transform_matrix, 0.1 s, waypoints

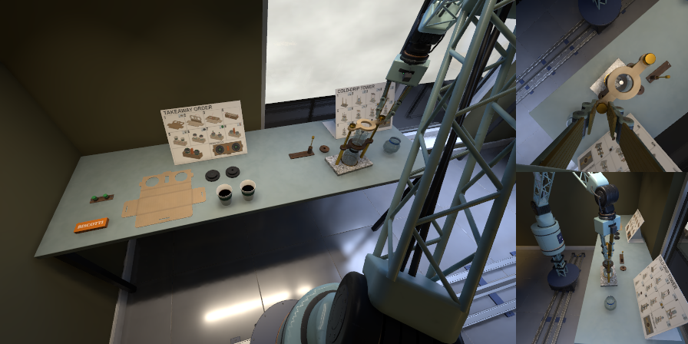R 735 -587 305, 0 0 -100, 74 67 0, 26. Base. Camera 56 191 847, 64 -16 -75, -24 -97 0
matrix: -0.668 0.744 0.000 0.735 0.744 0.668 0.001 -0.587 0.001 0.000 -1.000 0.305; gripper: 0.026
base: 0.000 0.000 0.000

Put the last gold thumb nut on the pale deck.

matrix: -0.668 0.745 0.003 0.735 0.745 0.668 0.005 -0.587 0.002 0.006 -1.000 0.301; gripper: 0.000
